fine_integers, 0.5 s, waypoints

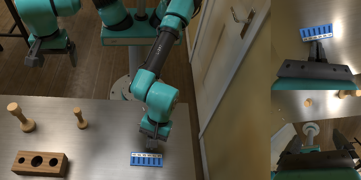R 674 -281 290, 0 0 -100, 0 -100 0, 94. L 849 14 59, 36 -16 -92, -40 -92 0, 4. Camera 1161 -40 773, -61 0 -79, 1 100 -1
67379,-28076,28957,31412,0,7,9400,84875,1447,5935,29375,-6046,5931,389

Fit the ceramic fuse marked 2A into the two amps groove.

67386,-28082,28949,31416,0,1,9400,90078,2184,5120,30612,-1296,6194,481
